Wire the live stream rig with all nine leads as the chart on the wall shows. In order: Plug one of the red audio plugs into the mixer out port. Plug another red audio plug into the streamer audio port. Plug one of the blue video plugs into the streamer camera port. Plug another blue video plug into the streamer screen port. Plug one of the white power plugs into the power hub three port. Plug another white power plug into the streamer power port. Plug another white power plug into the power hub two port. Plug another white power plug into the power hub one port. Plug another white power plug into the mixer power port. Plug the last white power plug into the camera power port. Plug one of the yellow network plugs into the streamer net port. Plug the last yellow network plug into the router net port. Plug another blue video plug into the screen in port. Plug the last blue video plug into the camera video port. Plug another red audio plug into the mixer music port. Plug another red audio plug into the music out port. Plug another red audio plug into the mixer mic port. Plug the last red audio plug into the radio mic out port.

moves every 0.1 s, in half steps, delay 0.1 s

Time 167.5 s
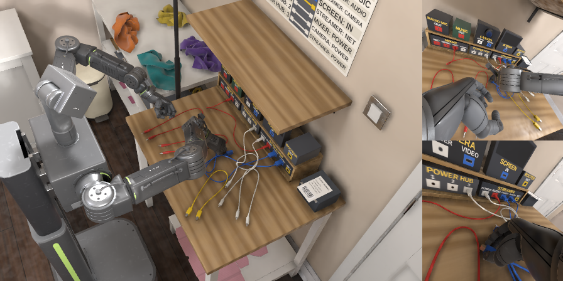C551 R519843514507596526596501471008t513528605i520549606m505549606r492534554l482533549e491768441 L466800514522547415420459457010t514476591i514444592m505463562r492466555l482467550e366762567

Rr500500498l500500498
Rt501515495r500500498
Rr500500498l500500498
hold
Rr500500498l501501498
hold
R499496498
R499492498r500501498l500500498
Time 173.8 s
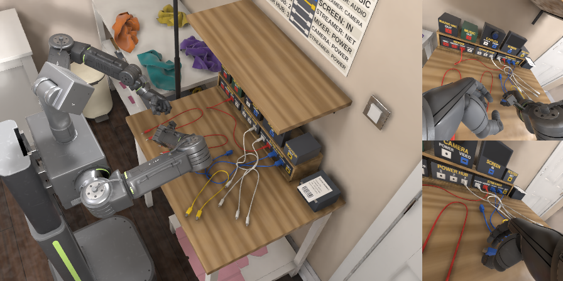C551 R487837504506596526597501477024t512521604i520557605m505557606r492534555l482533550e488752449 L456800524527548416423459452010t514476591i514444592m505463562r492466555l482467550e349761572

B487552558
B486557564
B485560567
B484560568
B485558566
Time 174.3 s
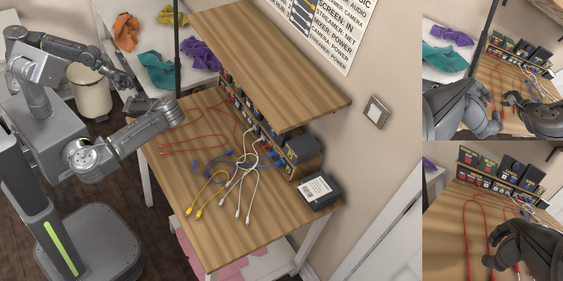C551 R446837547500596526600500500024t512521604i520557605m505557606r492534555l482533550e460752494 L412800560546547425435459435010t514476591i514444592m505463562r492466555l482467550e295761581

B486555562
B488549555
B490542546
B492532536
B495522525
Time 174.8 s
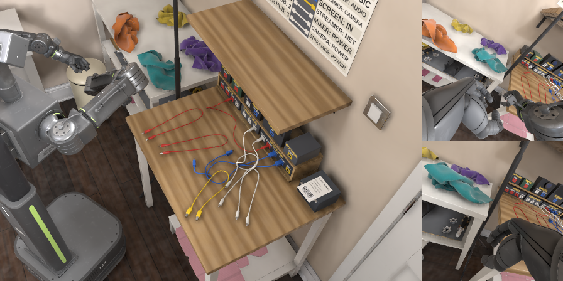C551 R403837575495597526598500520024t512521604i520557605m505557606r492534555l482533550e430752524 L366800581560547435450459424010t514476591i514444592m505463562r492466555l482467550e252761579

B498511513
hold
hold
hold
hold
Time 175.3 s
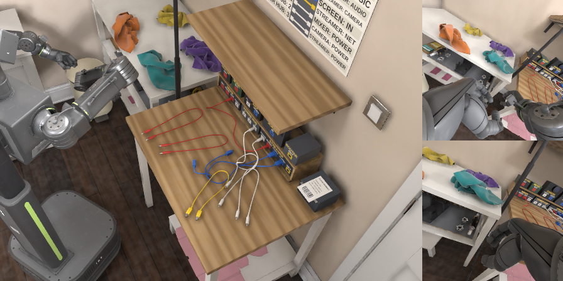C551 R397837579493596526597500524024t512521604i520557605m505557606r492534555l482533550e426752527 L360800583562547438453459422010t514476591i514444592m505463562r492466555l482467550e247761578

hold
hold
hold
R515498489500504500500
R531496480500508500500
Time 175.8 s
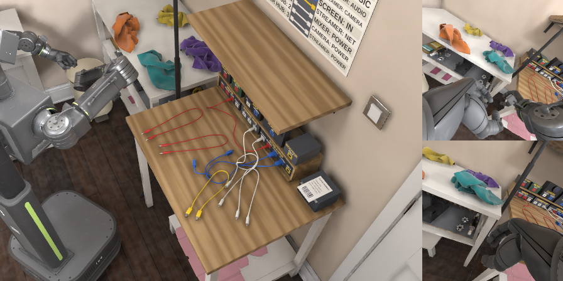C551 R396837579494596526597500524024t512521604i520557605m505557606r492534555l482533550e426752527 L359800583562547438453459422010t514476591i514444592m505463562r492466555l482467550e247761578

R561494465500518500500
R590492450500526500500e546474460
R616490436500534500500e552460449
R632490427500538500500e560458437
R639488422500540500500e568468425
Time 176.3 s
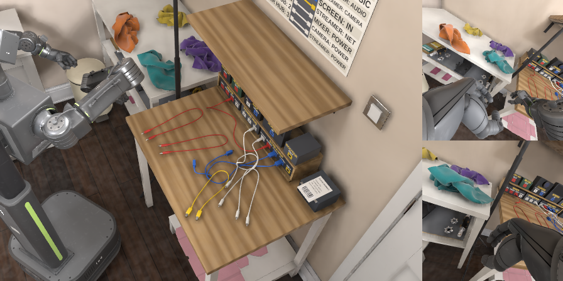C551 R411836571497596526600500509024t512521604i520557605m505557606r492534555l482533550e435747519 L359800583562547437452459422010t514476591i514444592m505463562r492466555l482467550e247762578

R642488421500542500500e569478418
R644488420499542498500e567484412
R644490420499542498500
R644490420499542498500
R644490420500542500500
